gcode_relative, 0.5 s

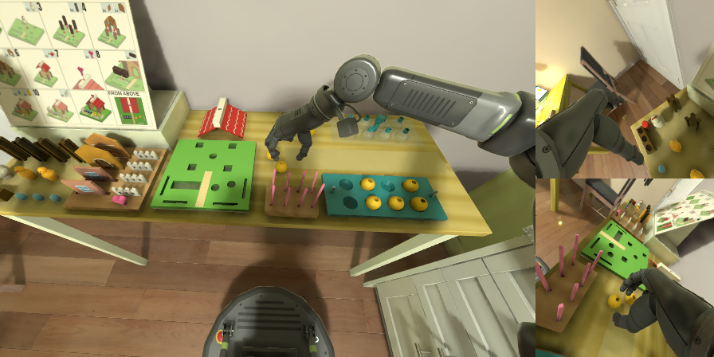R 495 -38 867, -1 0 -100, 10 99 0, 43, tips 15 18 124, 24 76 126, 6 76 125, -10 40 66, -21 39 60. L 417 723 957, 0 0 -100, -8 -100 0, 96, tips 15 12 123, 21 -106 124, 4 -106 125, -13 -107 122, -28 -104 102. Base. Camera 165 5 1237, 57 2 -82, 2 -100 0

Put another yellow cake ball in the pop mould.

T1 G91 G1 X1.6 Y8.3 Z-9.2 A0.0 B-0.2 C0.9 S43.3
T2 G91 G1 X-0.3 Y-0.4 Z0.5
